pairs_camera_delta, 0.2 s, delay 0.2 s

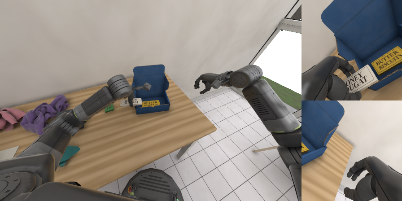R 280 -63 579, -6 53 85, -37 -80 47, 24, tips 15 28 125, 24 67 126, 6 66 126, -10 40 66, -22 39 60. L -111 4 581, 1 67 75, 16 74 -66, 40, tips 15 -17 124, 24 -72 126, 6 -72 125, -10 -42 56, -22 -41 51. Base. Head 10 45. Camera 1356, -1 -67 -75

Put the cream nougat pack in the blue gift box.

R: position x=+1 y=+0 z=+0 grip=+1 thumb thumb_x=+0 thumb_y=-1 thumb_z=+0 index index_x=+1 index_y=+0 index_z=+0 middle middle_x=+0 middle_y=+0 middle_z=+0 ring ring_x=+0 ring_y=+0 ring_z=+0 little little_x=+1 little_y=+0 little_z=+0 | L: position x=+91 y=-16 z=+29 rotation rx=+0.0 ry=+0.5 rz=-0.2 grip=-15 thumb thumb_x=+1 thumb_y=-15 thumb_z=-3 index index_x=-1 index_y=+8 index_z=-2 middle middle_x=-1 middle_y=+7 middle_z=-2 ring ring_x=+0 ring_y=+0 ring_z=+0 little little_x=+0 little_y=+0 little_z=+0 | base forward=+0 left=+0 turn_left=+0.0 | head pan=-0.1 tilt=-0.1
